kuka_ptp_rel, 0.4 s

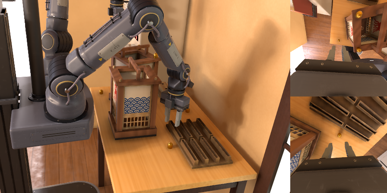R joints 2 43 3 101 -35 42 -3, 476 -200 131, 0 0 -100, 51 -86 0, 40. L joints -43 9 -66 97 -10 71 -20, 382 383 364, 1 0 -100, 0 -100 0, 20. Torso joints 550. Base. Camera -10 -1144 756, 32 84 -44, 94 -32 6

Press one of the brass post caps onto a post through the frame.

R: PTP_REL {A1 1.94, A2 9.24, A3 -2.50, A4 -2.11, A5 -4.29, A6 -7.74, A7 3.15}
L: PTP_REL {A1 -0.17, A2 -0.17, A3 -0.03, A4 -0.01, A5 -0.16, A6 0.11, A7 0.13}
